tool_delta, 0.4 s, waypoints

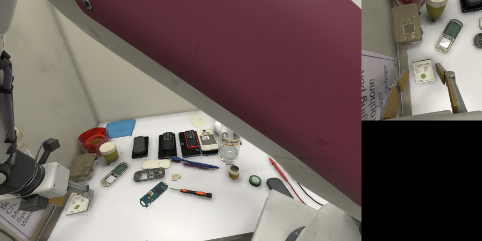R -343 421 283, -8 93 37, 98 0 20, 75. Camera 457, -4 54 84, 100 8 0

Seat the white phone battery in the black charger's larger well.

R496500506500500501500
